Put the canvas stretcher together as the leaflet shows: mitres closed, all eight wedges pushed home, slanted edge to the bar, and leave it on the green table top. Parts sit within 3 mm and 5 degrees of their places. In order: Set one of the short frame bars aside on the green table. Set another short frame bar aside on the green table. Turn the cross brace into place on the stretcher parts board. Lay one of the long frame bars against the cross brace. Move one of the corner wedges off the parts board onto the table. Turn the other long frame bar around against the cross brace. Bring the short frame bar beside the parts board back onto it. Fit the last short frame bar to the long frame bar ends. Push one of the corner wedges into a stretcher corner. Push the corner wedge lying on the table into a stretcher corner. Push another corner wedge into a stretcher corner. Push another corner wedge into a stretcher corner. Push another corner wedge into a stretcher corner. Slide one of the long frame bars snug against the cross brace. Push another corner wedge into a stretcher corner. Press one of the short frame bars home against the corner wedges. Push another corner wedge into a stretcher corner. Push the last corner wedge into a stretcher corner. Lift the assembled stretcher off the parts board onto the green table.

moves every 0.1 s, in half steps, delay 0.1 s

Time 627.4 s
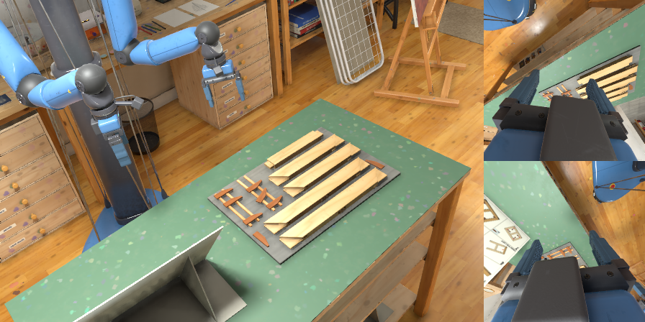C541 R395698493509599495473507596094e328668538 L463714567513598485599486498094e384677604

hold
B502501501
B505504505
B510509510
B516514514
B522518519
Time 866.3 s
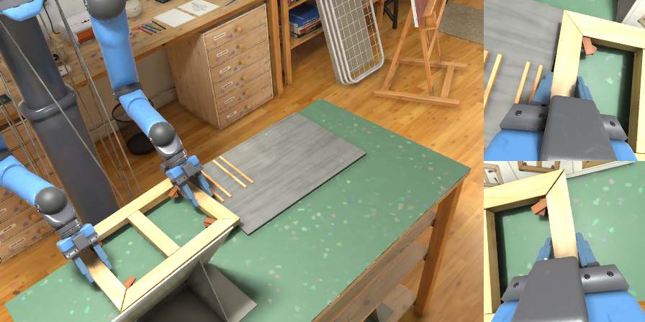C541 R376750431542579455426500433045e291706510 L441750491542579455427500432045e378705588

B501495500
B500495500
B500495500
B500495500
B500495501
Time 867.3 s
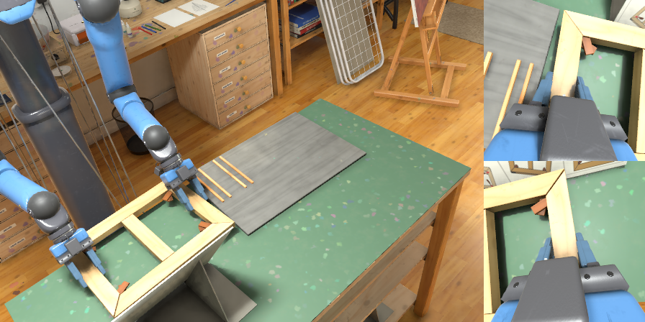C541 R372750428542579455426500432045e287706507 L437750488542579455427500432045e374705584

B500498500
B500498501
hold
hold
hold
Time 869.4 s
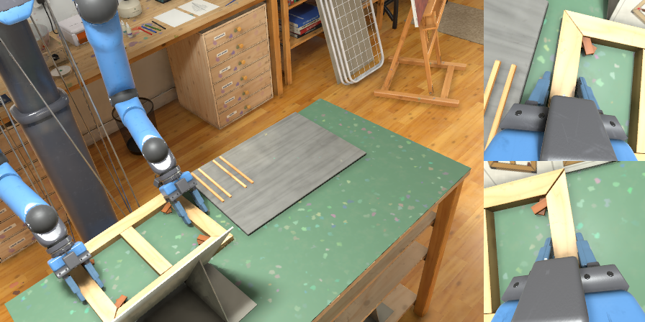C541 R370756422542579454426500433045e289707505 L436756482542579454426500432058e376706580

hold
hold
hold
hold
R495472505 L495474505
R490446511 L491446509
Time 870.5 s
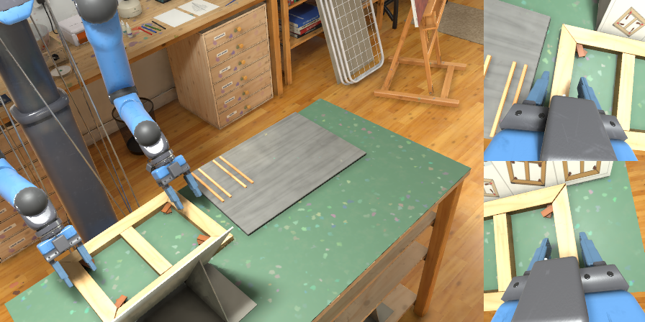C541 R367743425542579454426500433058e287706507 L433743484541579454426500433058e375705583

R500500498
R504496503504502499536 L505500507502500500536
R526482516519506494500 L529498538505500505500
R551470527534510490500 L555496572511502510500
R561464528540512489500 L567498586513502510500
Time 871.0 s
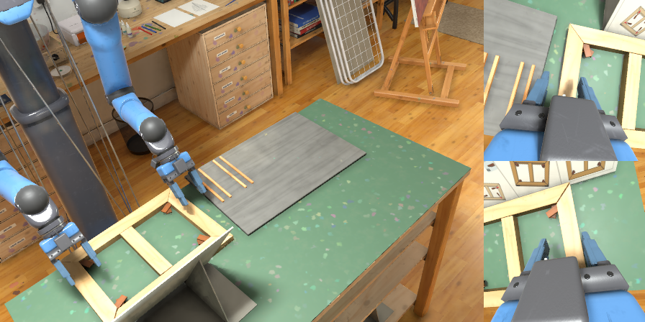C541 R372740427543581461424509436073e289707505 L438742490539581457426500433058e373705582

R565462531541514491500 L569498586513502510500
R565460531543514492500 L567498588515502510500
R563460530543514492500 L563500589515502510500
R560460532543514494500 L556502592515502510500
R560460532543514496500 L550502595515502510500
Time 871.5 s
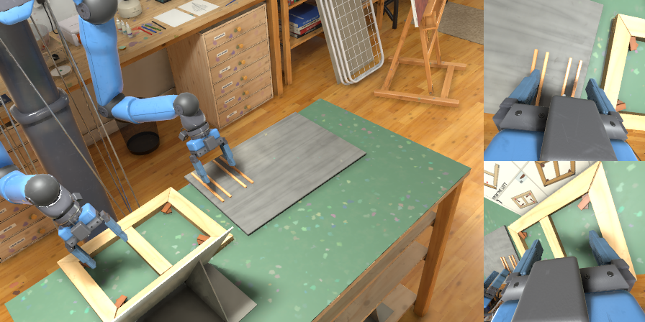C541 R389730435546588489418538456094e303709491 L456742514530589466424500435094e368707570

R562460532543514498500 L541504598517502512500
R562460532543514498500 L533506603517502512500
R561458530543514498500 L524510606515502512500
R561458530544512500500 L518510607515502510500
R560458532544512502500 L512512610517502512500
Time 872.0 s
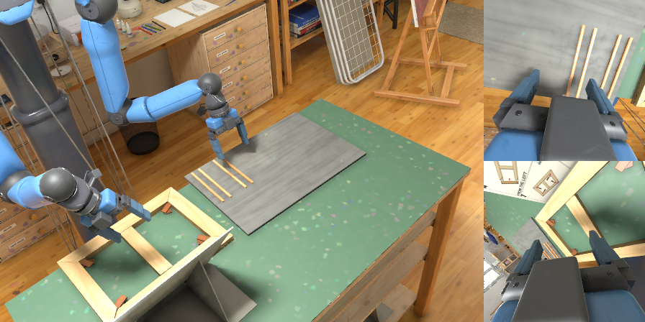C541 R406719444549585518415551487094e320706478 L465744543519596477422500437094e376708562

R560456532542512504500 L507514612517502512500
R560456532542512504500 L505514614517502512500
R555460527540512503500 L504512605517502512500
R532474516524508503500 L503506565
R509490505508502501500 L501502522
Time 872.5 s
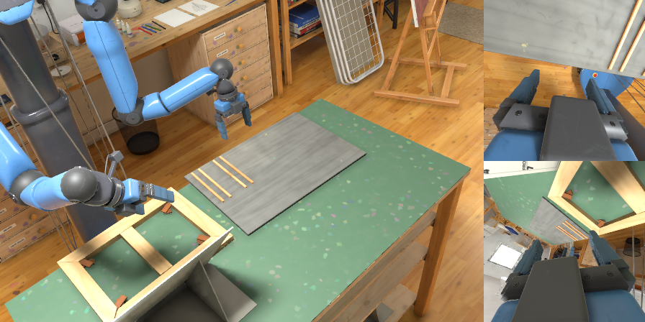C541 R422707452549575544413547516094e334700469 L467747572508599489421500439094e386709561

hold
L498498500502500500500
R500500500
hold
hold
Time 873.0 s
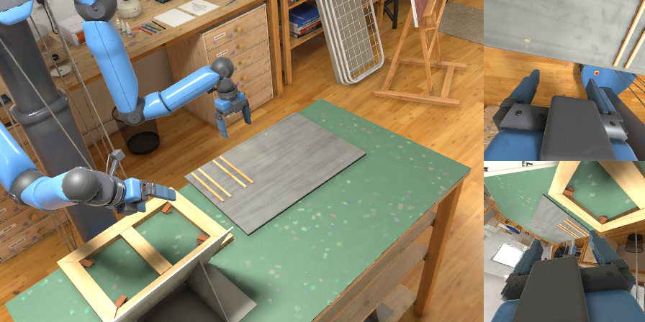C541 R422707453549574545413547517094e335699468 L467747573508599490421500439094e387709561

hold
L503520496
L505540495
L503546492
L505542493
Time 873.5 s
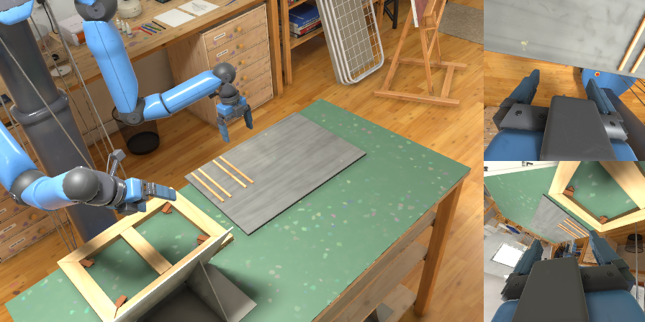C541 R422707453549574545413547517094e336699468 L468753572507599490421500439094e387709561

L510526489
L512510483
L520502472
L532498460
L537498452
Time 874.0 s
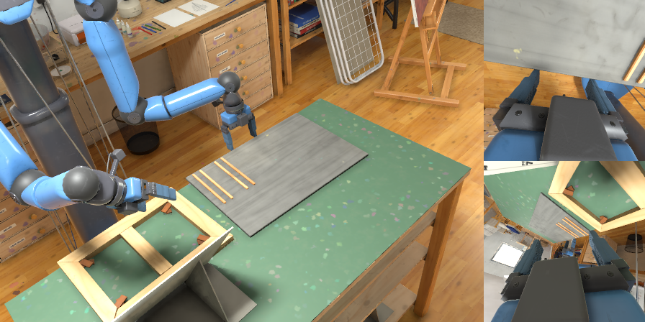C541 R422707453549574545413547517094e336699468 L471758567507599491421500439094e388709561

L539498451
L541498449
L539498449
L539496451
L539496453
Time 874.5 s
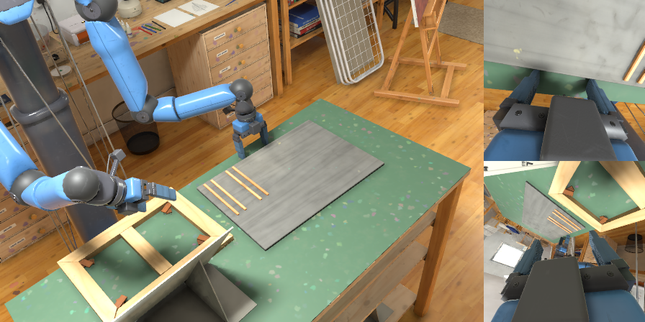C541 R422707453549575545413547517094e336699468 L481758554507599491421500439094e397708561

L537498450
L537498452
L524498469
hold
hold
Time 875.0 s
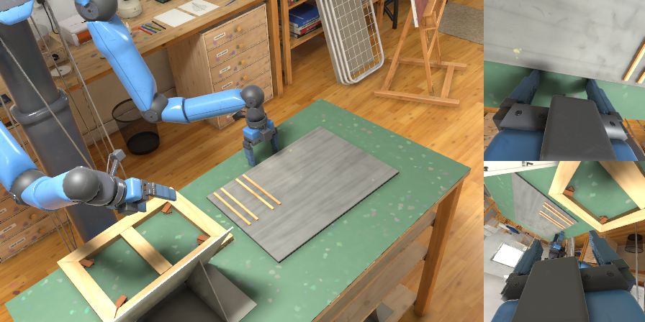C541 R423707453549575545413547517094e335699468 L489758544507599491421500439094e406706558

hold
R463526519482490502500 L497468506
R429554537461480503500 L489436507498498500500
R413560545457476502500 L470428482491486505500
R413558547457474504500 L454434452485472510500
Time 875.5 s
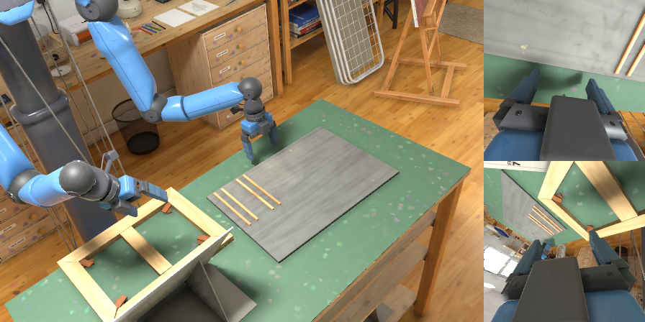C541 R413715458545583535412548500094e329703474 L487749544507599490422499437094e405707559

R413560545459474509500 L440454423480460517500
R416560541460474511500 L430476406477452523500
R418560542460472511500 L425486399476450525500
R418558544460472513500 L423488397476450527500
R414558543462472515500 L423486399478450529500
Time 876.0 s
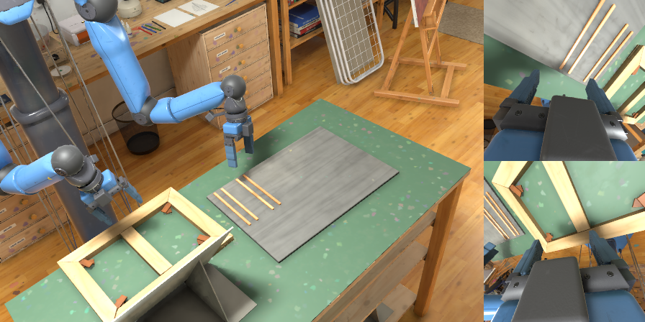C541 R389731470531595509414532460094e305709491 L469740521498596472457473414094e398708558

R414556543463472517500 L422484401477450533500
R416556543465472518500 L425484399479452536500
R422552540467472518500 L425484397479454536500
R453530522480482512500 L425484399481454538500
R485508506 L425484399482456542500
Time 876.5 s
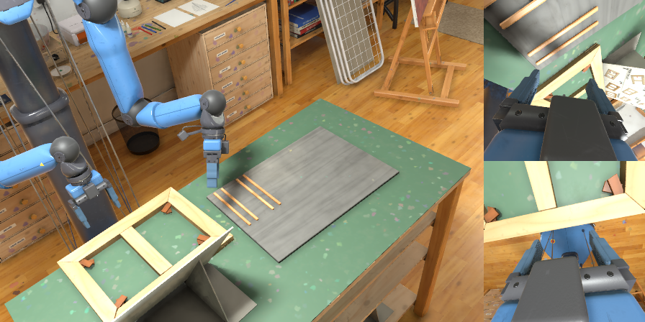C541 R366746482517597482426501433094e279706492 L448736493487586451510452413094e390709558

L425484399484458544500
L429486408484460542500
L457490444490476527500
L484496482
L496498497498498502500
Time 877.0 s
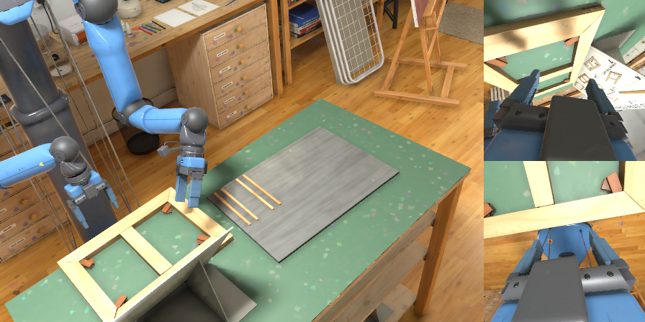C541 R366746482517597482426500432094e277705491 L433732472480575437551453428094e386709560

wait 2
R500500500
hold
L500500500
R500504500
R502520498
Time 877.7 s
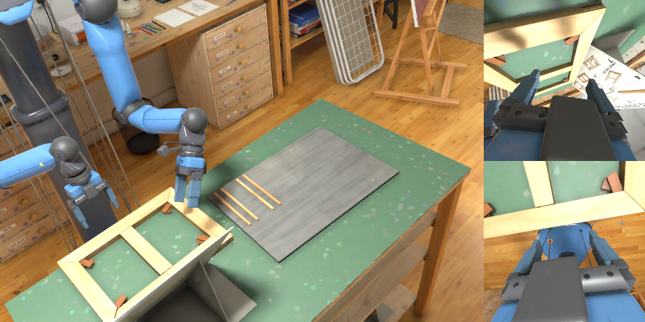C541 R366747482517597482426500432094e278705491 L432732472480574436551453428094e386709560

R504538497
R505546495
R505542493
R507526491
R510510489
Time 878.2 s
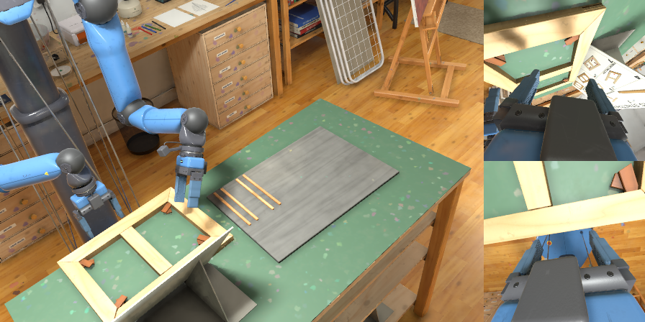C541 R367757480516597482426500432094e277705492 L433732472480574436551453428094e386709560

R510502489
R509500491
hold
hold
hold
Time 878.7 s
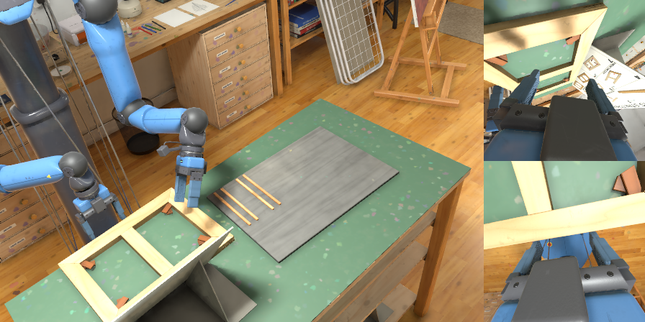C541 R369757478517597482426500432094e280706493 L432732472480574436551453428094e386709560

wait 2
R495472505
R491444507500502500500
R500432486505506495500
R514432457512512487500
R528448429518518482500
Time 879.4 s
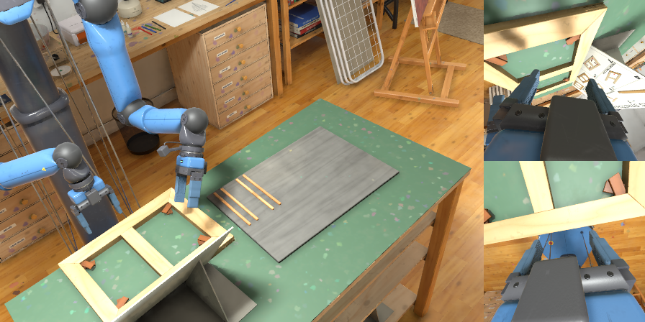C541 R368747477518597483425503434094e279706493 L433732472480574436551453428094e386709560

R538466410521524479500
R541474401523526477500
R539476400525524477500
R539476400527524479500
R539476402527524479500
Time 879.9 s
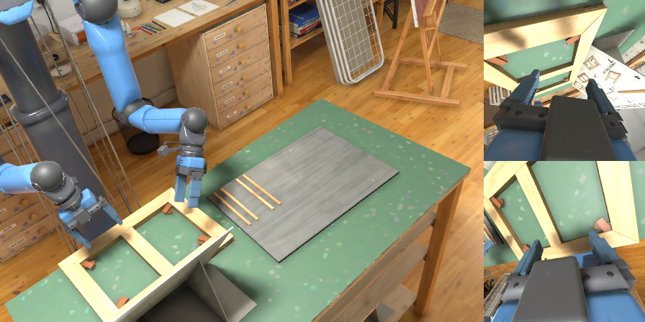C541 R378737453536593499417531455094e295708497 L433732472480574436551453428094e386709560

R537474402527524479500
R534474408526522483500
R521482444517512490500
R506494483504504497500
hold
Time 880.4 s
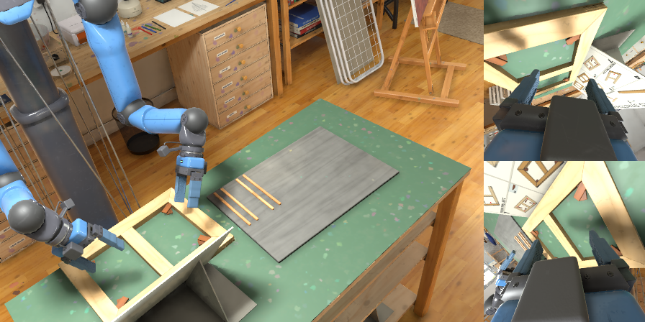C541 R387730429551585512417553481094e311708482 L433732472480575436551453428094e386709560

hold
hold
R500500500
hold
hold
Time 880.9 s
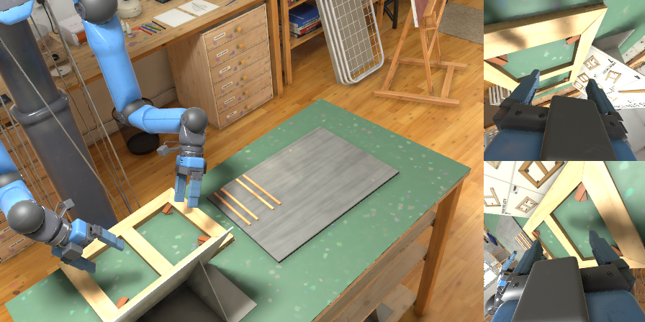C541 R387730430552585512417553481094e310708482 L432732472480574436551453428094e386709560

hold
hold
hold
hold
hold
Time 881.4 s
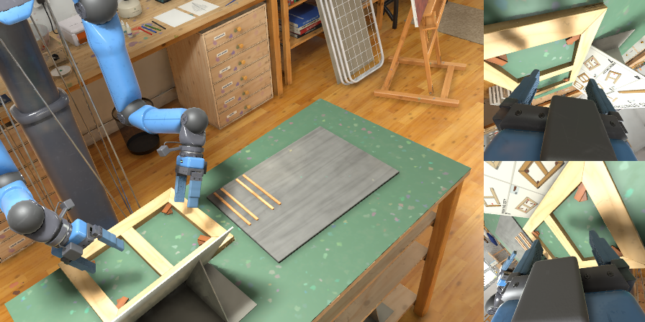C541 R387730430552585512417553481094e310708482 L433732472480574436551453428094e386709560

hold
hold
hold
hold
hold
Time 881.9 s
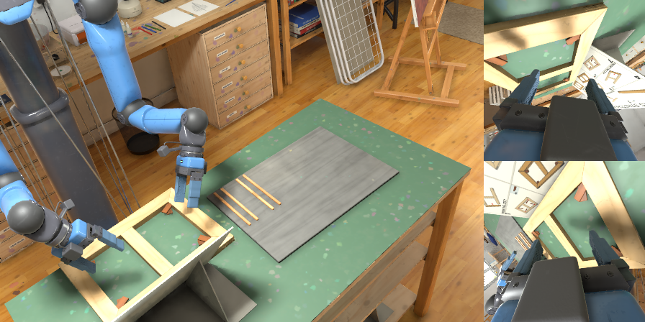C541 R387730430552585512417553481094e310708482 L433732472480574436551453428094e386709560

hold
hold
hold
hold
hold
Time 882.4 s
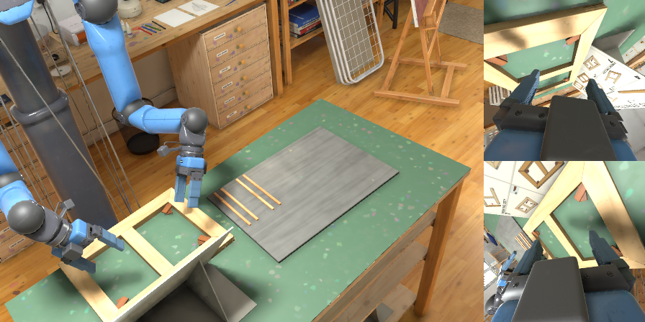C541 R387730430552585512417553481094e310708482 L433732472480574436551453428094e386709560

done
